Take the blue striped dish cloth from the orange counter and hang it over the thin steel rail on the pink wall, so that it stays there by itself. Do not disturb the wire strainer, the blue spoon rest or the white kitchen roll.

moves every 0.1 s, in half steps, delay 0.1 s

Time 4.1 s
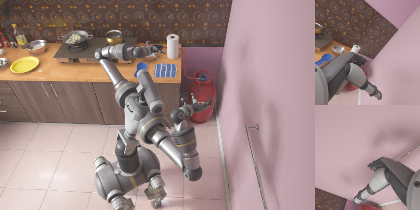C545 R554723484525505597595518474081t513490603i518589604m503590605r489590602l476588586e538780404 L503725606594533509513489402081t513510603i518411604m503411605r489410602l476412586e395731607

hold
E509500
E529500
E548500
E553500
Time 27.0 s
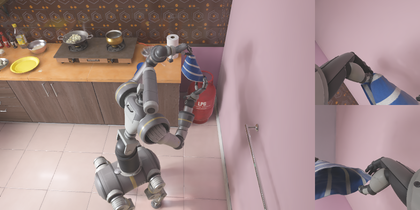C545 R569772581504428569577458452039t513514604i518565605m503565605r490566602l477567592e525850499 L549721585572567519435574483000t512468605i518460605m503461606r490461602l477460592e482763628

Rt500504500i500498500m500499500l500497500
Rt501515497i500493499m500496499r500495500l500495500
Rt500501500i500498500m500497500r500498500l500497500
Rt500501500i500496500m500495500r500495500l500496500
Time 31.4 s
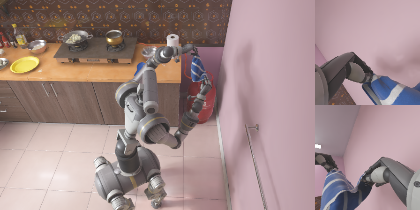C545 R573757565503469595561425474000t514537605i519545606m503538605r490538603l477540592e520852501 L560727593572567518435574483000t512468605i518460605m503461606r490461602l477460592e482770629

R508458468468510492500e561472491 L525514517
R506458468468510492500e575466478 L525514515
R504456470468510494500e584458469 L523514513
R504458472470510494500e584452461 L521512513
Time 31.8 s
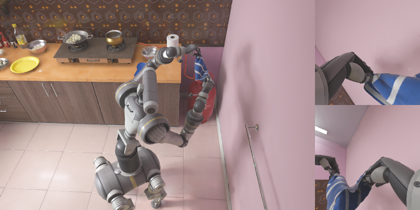C545 R574749558508492599555417489000t514537605i519545606m503538605r490538603l477540592e532846501 L566730596572567518435574483000t512468605i518460605m503461606r490461602l477460592e482773629

R501468478478508497500e566458464 L515506511
R501480486486506497500e544470472 L510506507
R500490494e521486485 L506504504
R500496498498502500500e506494494
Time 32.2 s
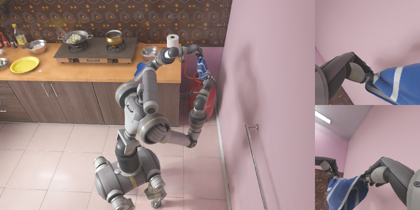C545 R575743554514506599552415498000t514538605i519545606m503538605r490538603l477540592e546837494 L569732598572567518435574483000t512468605i518460605m503461606r490461602l477460592e483774629

hold
hold
hold
R502502502
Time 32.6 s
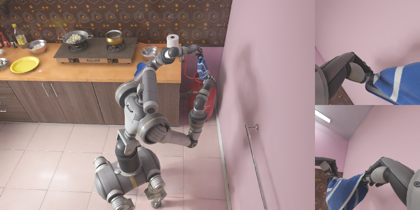C545 R575743554515506599553415498000t514538605i519545606m503538605r490538603l477540592e547837493 L569732598572567518435574483000t512468605i518460605m503461606r490461602l477460592e483774629

hold
hold
hold
hold
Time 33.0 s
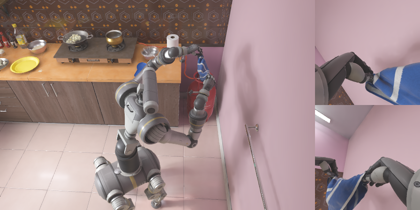C545 R575743554514506599553415498000t514538605i519545606m503538605r490538603l477540592e547837493 L569732598572567518435574483000t512468605i518460605m503461606r490461602l477460592e483775629

hold
hold
hold
hold
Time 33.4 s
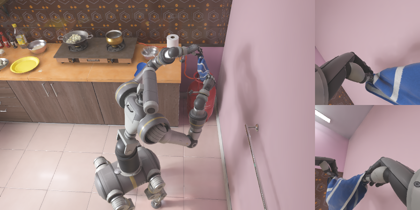C545 R575743554514506599553415498000t514538605i519545606m503538605r490538603l477540592e547837493 L569732598572567518435574483000t512468605i518460605m503461606r490461602l477460592e483775629

Lt506463478i497521488m502511493l500499500
Lt504478489i499508496m500500497r499492501l498494501
Lt501504499i500488501m500486500r499482502l498481501
Lt501519500i500478501m500474501r499475500l500476500
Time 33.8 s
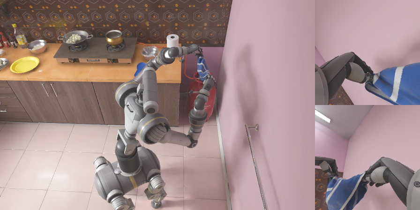C545 R575743554514506599553415498000t514538605i519545606m503538605r490538603l477540592e547837493 L569732598572567518435574483000t512467604i518458605m503459605r489457603l475456593e483775629

Lt501523500i499477499m501477500r500480499
Lt500516500i499484499m501487499r501491498
Lt500506500i500494499r501497499l501495499
hold
